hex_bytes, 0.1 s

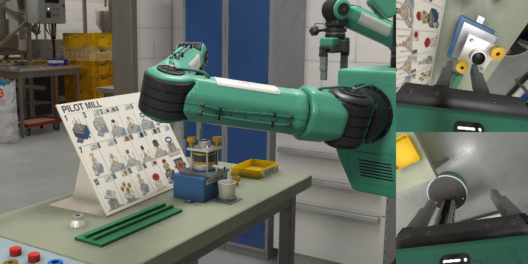R 440 136 1860, 0 100 0, 69 0 72, 110. L -17 268 1501, 1 100 0, 93 -1 -37, 35. Camera 440, 0 17 99, 100 0 0

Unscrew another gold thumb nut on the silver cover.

800800800800800800000800800800805809ACBADC
